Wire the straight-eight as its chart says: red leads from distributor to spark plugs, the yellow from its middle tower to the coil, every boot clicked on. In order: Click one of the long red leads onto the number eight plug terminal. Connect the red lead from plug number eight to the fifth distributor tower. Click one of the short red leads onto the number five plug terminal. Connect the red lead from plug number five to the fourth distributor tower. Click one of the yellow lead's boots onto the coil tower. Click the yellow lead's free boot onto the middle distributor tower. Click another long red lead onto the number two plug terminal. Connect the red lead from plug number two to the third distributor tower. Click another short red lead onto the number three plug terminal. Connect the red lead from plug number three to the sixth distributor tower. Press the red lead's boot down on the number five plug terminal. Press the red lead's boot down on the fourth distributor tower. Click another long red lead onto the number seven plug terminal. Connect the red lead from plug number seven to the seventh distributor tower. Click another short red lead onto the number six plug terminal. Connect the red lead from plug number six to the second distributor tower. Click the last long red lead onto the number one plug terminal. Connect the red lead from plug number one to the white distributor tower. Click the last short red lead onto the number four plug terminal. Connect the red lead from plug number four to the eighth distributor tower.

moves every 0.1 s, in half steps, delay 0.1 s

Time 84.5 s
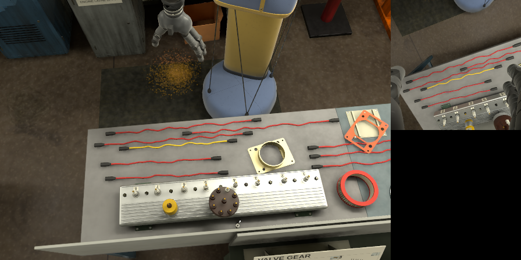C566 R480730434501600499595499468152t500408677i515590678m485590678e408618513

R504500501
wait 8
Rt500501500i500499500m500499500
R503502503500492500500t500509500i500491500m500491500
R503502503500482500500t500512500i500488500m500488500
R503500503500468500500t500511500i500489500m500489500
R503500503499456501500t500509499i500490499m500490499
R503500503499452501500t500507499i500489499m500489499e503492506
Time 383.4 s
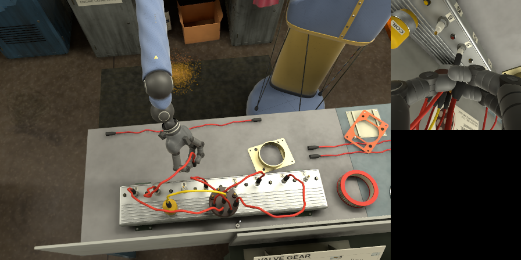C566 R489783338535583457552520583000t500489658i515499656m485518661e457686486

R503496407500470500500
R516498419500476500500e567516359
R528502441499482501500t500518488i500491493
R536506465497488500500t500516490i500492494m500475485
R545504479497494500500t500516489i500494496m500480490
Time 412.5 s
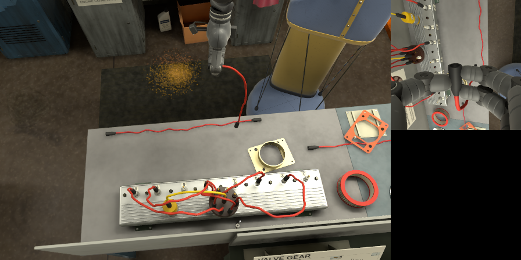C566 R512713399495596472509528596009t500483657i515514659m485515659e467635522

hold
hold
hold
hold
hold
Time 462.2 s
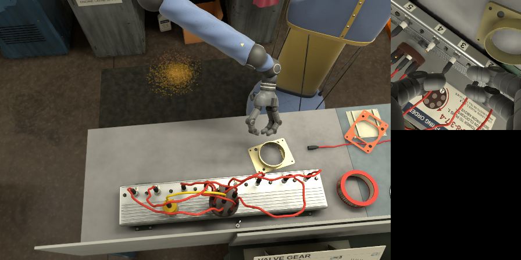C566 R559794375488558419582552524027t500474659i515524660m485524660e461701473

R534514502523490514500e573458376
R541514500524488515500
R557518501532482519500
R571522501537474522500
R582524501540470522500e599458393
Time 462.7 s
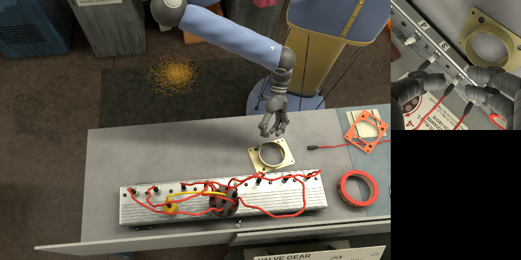C566 R569798375490570429572555543027t500474659i515524660m485524660e479688443

R584524502540468519500
R584522502539466517500
R582524503539464514500
R582524503539462512500
R581524502537462507500e571508446
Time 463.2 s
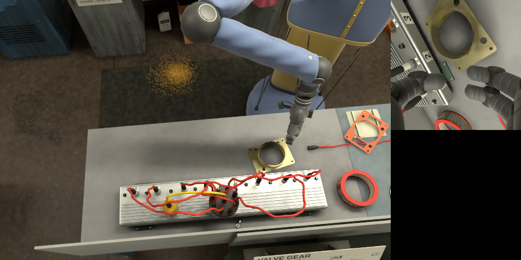C566 R592806375493589455543543579027t500474659i515524660m485524660e503680419

R582524501535462503500
R582524501537460502500
R581528502534462499500
R575534502528466496500
R564548505518478498500
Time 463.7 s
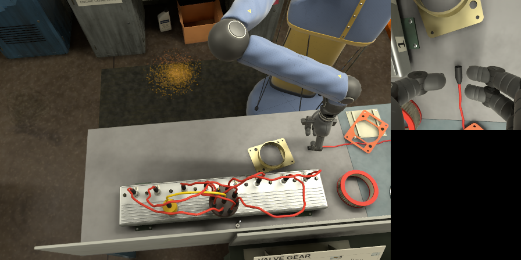C566 R617814376498600491503509599027t500475659i515524660m485524660e523684405

R548556504510490498500e556550467
R531548505503496497500
R516532504
R506516505
hold
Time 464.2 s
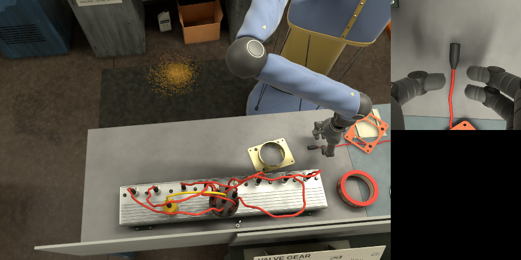C566 R630827376500600501492500600027t500475659i515524660m485524660e534693399

hold
R497502503t500501500m500499500
R484520499499500501500t500505500i500495500m500495500
R472540495
R470542497t500504500i500495500m500495500
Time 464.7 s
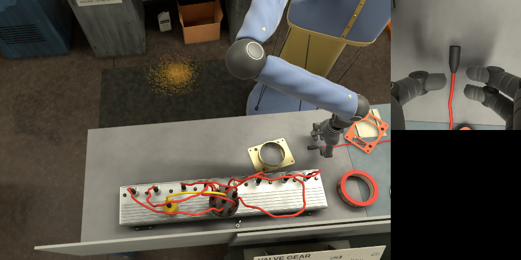C566 R629829376500600500492500600024t500476659i515523660m485523660e534695399

R476534499t500503500i500495500m500495500
R486524500t500503500i500495500m500495500
R494518500t500503500i500495500m500495500
R499510501t500498500i500501500m500495500
R500506503t500503498i500497498m500497498
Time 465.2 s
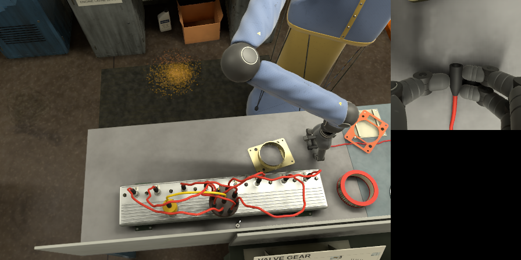C566 R624837375500600500492500600012t500481659i515517660m485515660e531701400

R500506503500502500500t500512492i500489494m500490494
Rt500521487i500482491m500485491
Rt500522486i500481490m500483490
Rm500482491
R499498501t500521488
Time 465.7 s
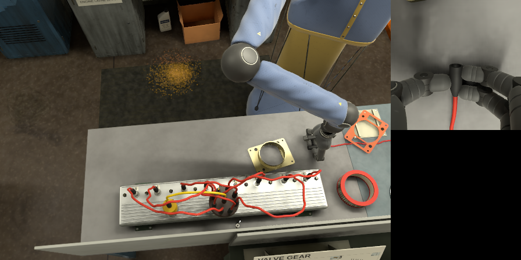C566 R624838375500600500493500600009t500483656i515515659m485514658e531701400

R500492500
R505490494500506500500m500482490
R510490487500514500500
R515494476500520500500e527506487
R519496468500526500500
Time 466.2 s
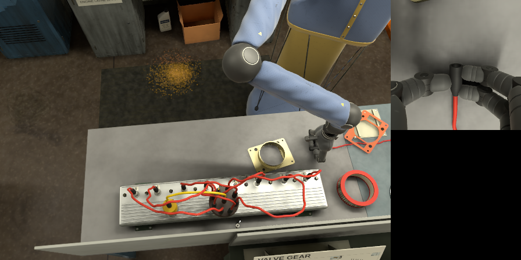C566 R625836372500600500500500600009t500483657i515515659m485514659e532701399

R520496464500530500500
R522496465499532501500
R522496463497532500500
R522498463499530499500
R522498463500530500500
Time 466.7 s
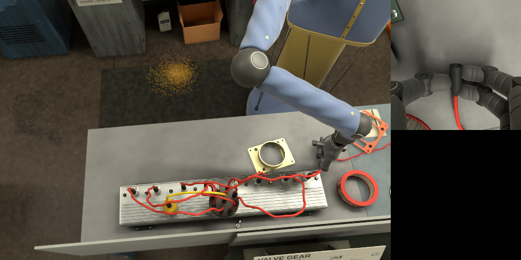C566 R631835361500600500529500596009t500483657i515515659m485514659e538703397

R522498465500530500500
R518498473497524500500
R512498481497516500500
R505498491499508499500
R500498500
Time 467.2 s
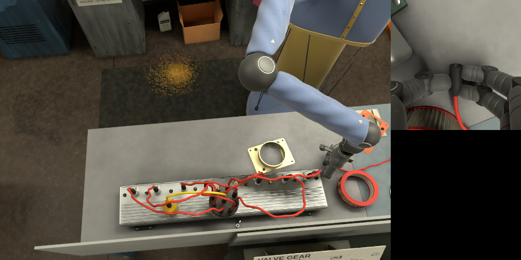C566 R636835353500600500549500587009t500483657i515515659m485514659e544706394

hold
hold
hold
R499484501
R499466501499496501500
R497440503497492500500
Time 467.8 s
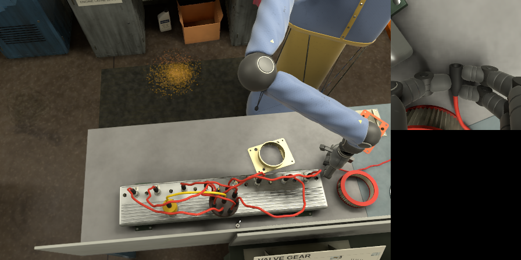C566 R636834353500600500549500587009t500483657i515515659m485514659e544706395

R497420503497490500500e503446500
R499404501497488500500
R499396501497486500500t500520488i500481489m500481489
R497394500497486500500
R497394500497488500500
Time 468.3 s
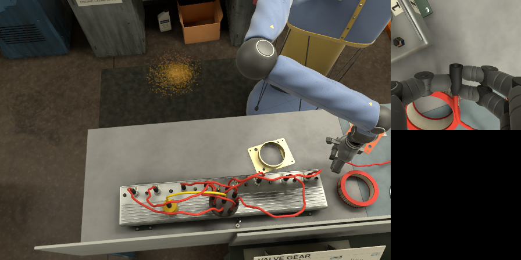C566 R636811353500600496540503592009t500483657i515515659m485514659e541689396

R497396503497490503500e509434505
R497396503497490503500e510432507
R499396501496492502500e507438510
R497396503496492502500e507442513
R496396502497490500500e509442514
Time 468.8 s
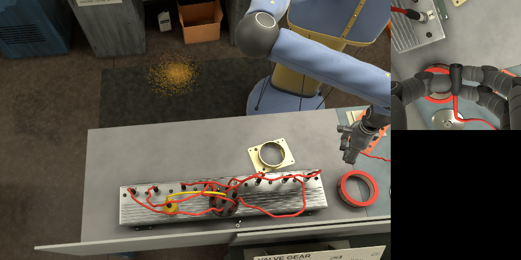C566 R635782352499600492530507595009t500483657i515515659m485514659e538668401

R496396502499490501500
R496396502497492503500
R497396503496492502500
R497396503496490502500
R497396503496490502500e518442519
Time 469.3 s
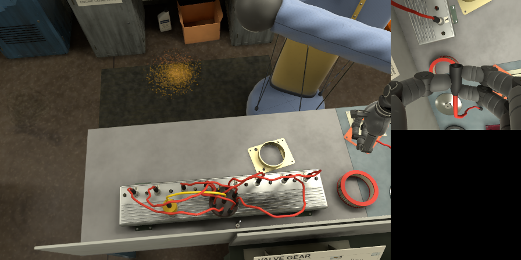C566 R634753352499599489521511597009t500483657i515515659m485514659e537650408

R497396503497492503500e522440521
R497396503497492503500e520446519
R497400503496492502500e518452519
R493408504496494502500e519444526
R485418510e518424545
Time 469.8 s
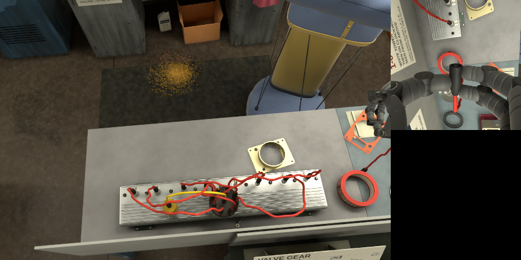C566 R634724352498599485512516598009t500483657i515515659m485514659e539631416

R472426518497500500500e514412560
R457440528497504500500e500420566
R443458537496510499500e489432570
R429476543497514497500e478438578
R418488552498518496500e467452576
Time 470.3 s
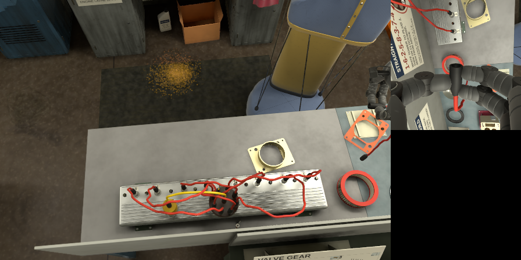C566 R627707356497598482513518597009t500483657i515515659m485514659e537607437

R411496556498522496500e446484560
R410500558498524496500e432508546
R408502556498524496500e430518542
R410500555498524496500t500520489i500480489m500481488e432520543
R414498553498528496500e436524541
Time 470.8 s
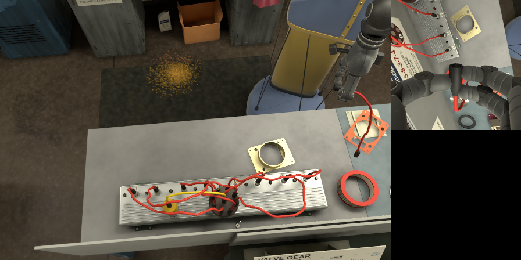C566 R601705372497598480535520592009t500483657i515515659m485514659e518602459

R414498551497532494500e446514551
R412500546497538494500e459498563
R412498543497544492500e459504558
R413498539497548492500e450522547
R412500538495550490500e450532541
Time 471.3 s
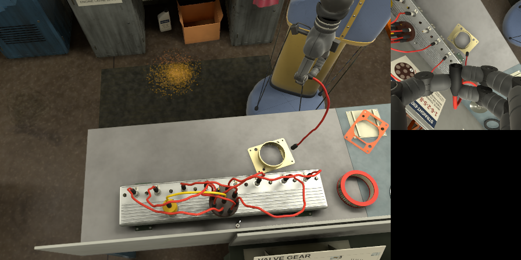C566 R577705384496597477564520574009t500483657i515515659m485514659e500604481

R412500535497552489500e450536541
R413498534497554489500e454534539
R415500532495554490500e460532536
R420500529495552490500e479510543
R423500523495554490500e487504543
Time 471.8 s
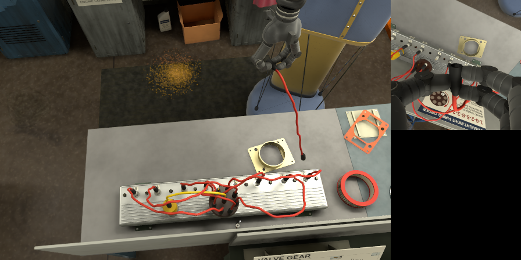C566 R553705393496597476594512533009t500483657i515515659m485514659e485613499

R427498519495554490500e482516527
R431502512495552490500e478526515
R434504506494552489500e480526506
R435504505494552489500e482526502
R438502505495552490500e484522499
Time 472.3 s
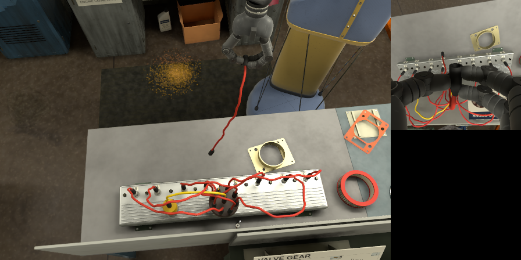C566 R533705397494597474598501482009t500483657i515515659m485514659e478619512

R438502505495552490500e486520498
R438504505494554489500e484522499
R439506503493554487500e484524499
R442508503494552489500e486524498
R446514504495552487500e486524495
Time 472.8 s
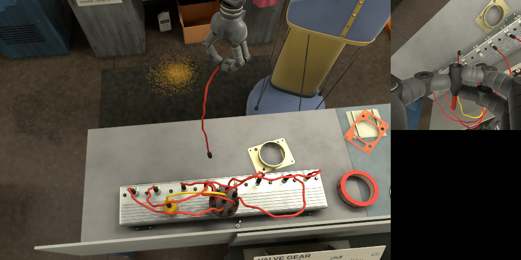C566 R516706397493596474576488436009t500483657i515515659m485514659e472627519

R451518503494550486500e484526496
R455518504494548486500e484526496
R460518504494546486500e487524493
R469516504495536490500
R480510503497522494500
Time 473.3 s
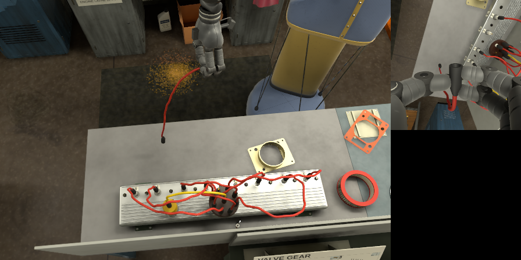C566 R503711397494596473536477410009t500483657i515515659m485514659e467635523

R489504503497510497500
R496502504
hold
hold
hold
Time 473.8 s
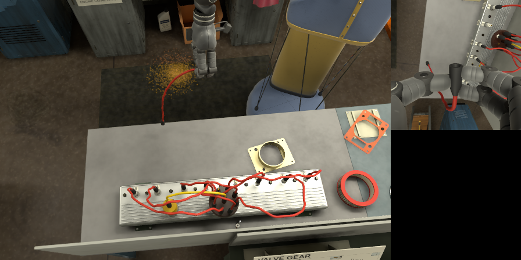C566 R500713397494596472526474407009t500483657i515515659m485514659e466638525

hold
hold
hold
hold
hold
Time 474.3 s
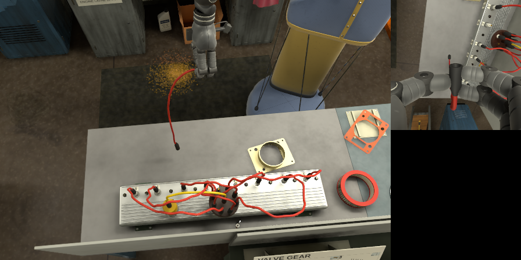C566 R500713397494596472526474407009t500483657i515515659m485514659e466638524

hold
hold
hold
hold
hold
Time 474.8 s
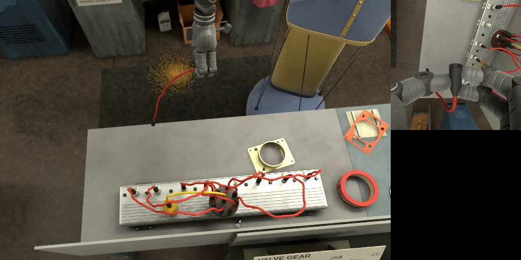C566 R500713397494596472526474407009t500483657i515515659m485514659e466638524

hold
hold
hold
hold
hold
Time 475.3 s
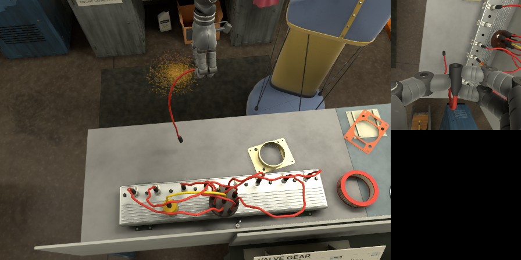C566 R500713397494596472526474407009t500483657i515515659m485514659e466638524

hold
Rt500519490i500481488m500481487
hold
hold
hold
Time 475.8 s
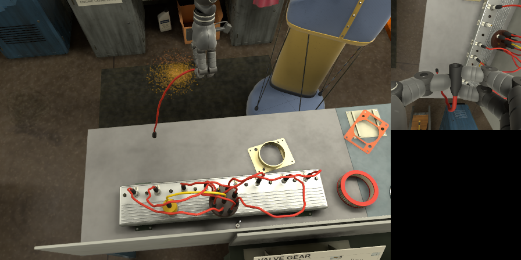C566 R500713397494596472526474407009t500483658i515515659m485513659e466638524

hold
hold
hold
hold
hold
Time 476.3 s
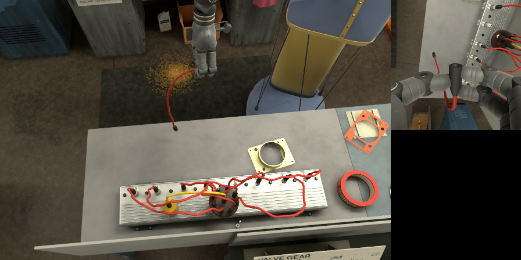C566 R500713397494596472526474407009t500482658i515515659m485513659e466638524

hold
hold
hold
hold
hold
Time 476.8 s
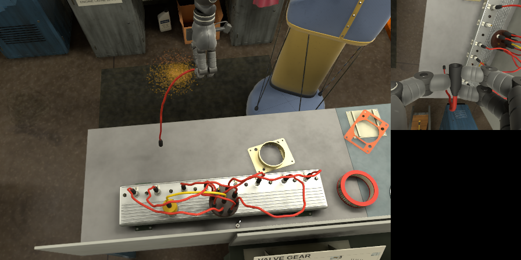C566 R500713397494596472526474407009t500482658i515515659m485513659e466638524

hold
hold
hold
hold
hold
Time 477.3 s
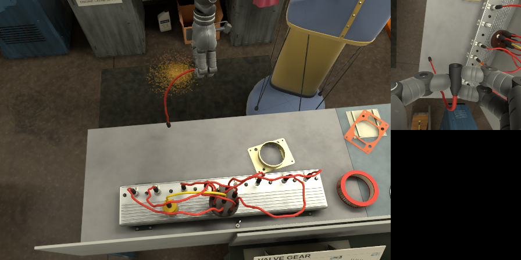C566 R500713397494596472526474407009t500482658i515515659m485513659e466638524

hold
hold
hold
hold
hold
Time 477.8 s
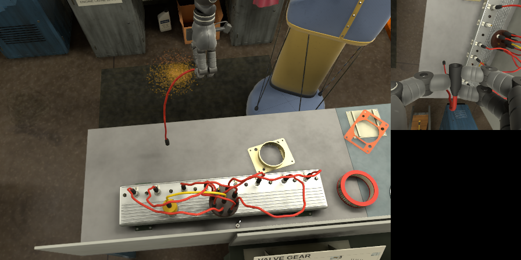C566 R500713397494596472526474407009t500482658i515515659m485513659e466638524

hold
hold
hold
hold
hold
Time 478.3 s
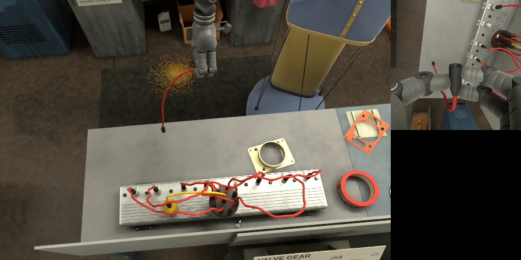C566 R500713397494596472526474407009t500482658i515515659m485513659e466638524

hold
hold
hold
hold
hold
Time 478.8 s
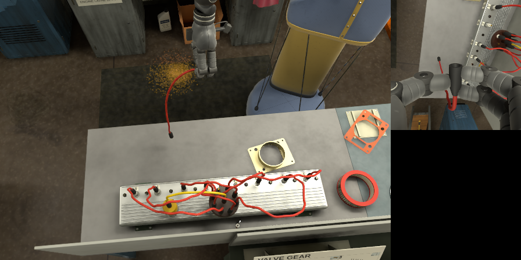C566 R500713397494596472526474407009t500482658i515515659m485513659e466638524

hold
hold
hold
Rt500520489i500481489m500481488
hold
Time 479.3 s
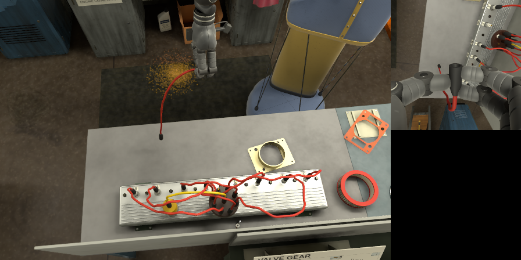C566 R500713397494596472526474407009t500482658i515515659m485513659e466638524

hold
hold
hold
hold
hold
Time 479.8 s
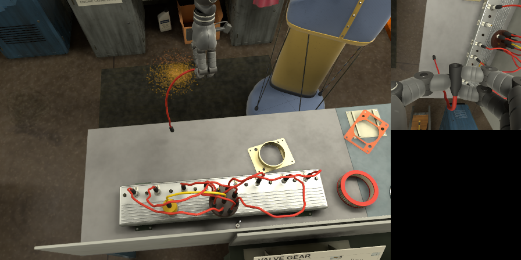C566 R500713397494596472526474407009t500482658i515515659m485513659e466638524

hold
hold
hold
hold
hold
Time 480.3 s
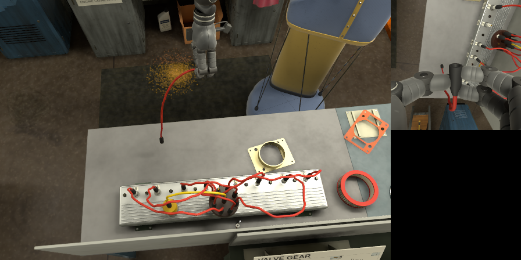C566 R500713397494596472526474407009t500482658i515515659m485513659e466638524

hold
hold
R499514504
R499532504
R499556504501500499500
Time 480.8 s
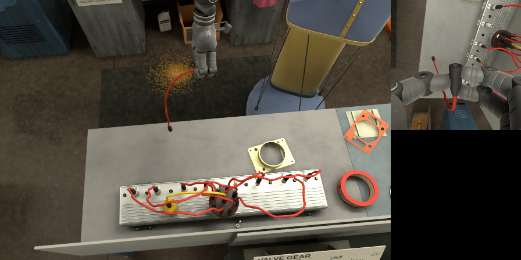C566 R500714397494596472526474407009t500482658i515515659m485513659e465638524

R500576506e491524472
R503586500499494499500e485532478
R510586493493486499500e481542482
R516580483484476499500e479552494
R523574475477466501500e477558503
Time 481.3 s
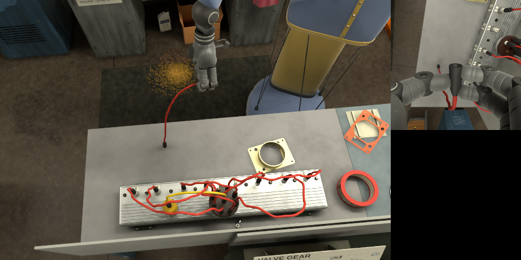C566 R501734395496595471530473409009t500482658i515515659m485513659e461647523

R527568468472460504500e476564508
R530564462468458505500e478566509
R531562458465458508500e479568508
R533562459462458511500e480568509
R530562460461462512500e483566506
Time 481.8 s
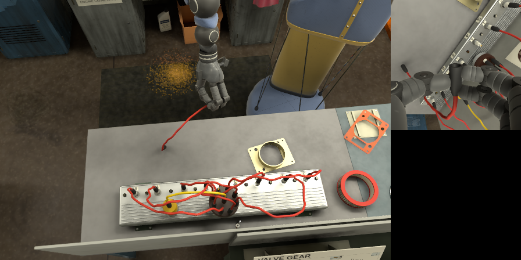C566 R509753385506585448561456434009t500482658i515515659m485513659e455664527

R529564458459464514500t500523485i500481490m500481490e487562496
R530564454458466515500
R528560453458472515500
R524558454458476515500
R521554457459480517500
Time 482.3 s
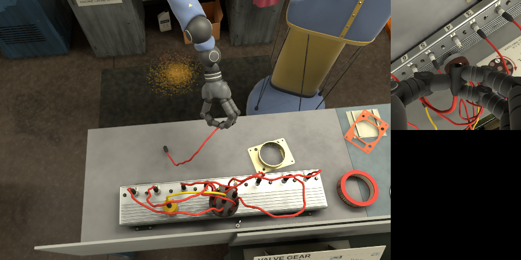C566 R518770371515565425583451474009t500483658i515515659m485514659e452681527

R520552458459484517500e498552438
R520552458459486517500e501550424
R520552458461486518500
R519552457461488518500
R520550456461492518500
